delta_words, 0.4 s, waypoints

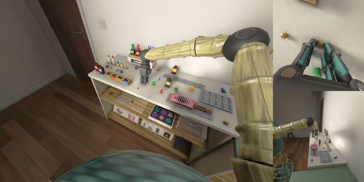R 67 573 685, 1 100 1, 49 -1 87, 28. Base. Head 10 45. Camera 593, 0 71 70, 100 0 0

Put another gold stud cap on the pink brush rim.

R right 0 tipaway 0 close 28 B500500500
